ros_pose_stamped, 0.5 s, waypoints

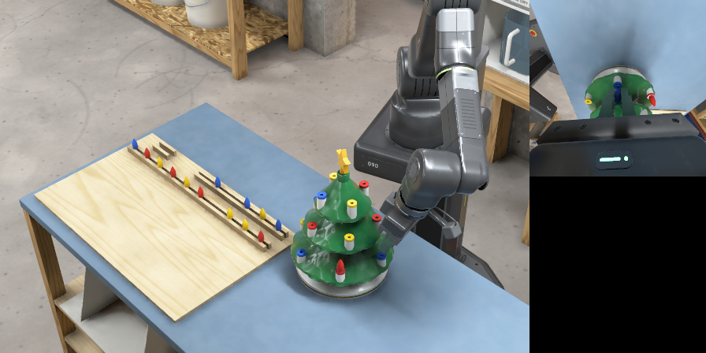R 580 135 120, -4 -34 -94, 99 -12 0, 12. Base. Camera 1756 582 1298, -67 -41 -63, -49 87 -4
pose: {position: {x: 0.5801, y: 0.1353, z: 0.1195}, orientation: {x: 0.738, y: 0.652, z: -0.130, w: 0.117}}
gripper: {position: 0.0118}
base: {forward: 0.0000, left: 0.0000, turn_left: 0.000}

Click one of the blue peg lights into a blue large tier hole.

pose: {position: {x: 0.5797, y: 0.1331, z: 0.1183}, orientation: {x: 0.738, y: 0.652, z: -0.130, w: 0.117}}
gripper: {position: 0.0000}
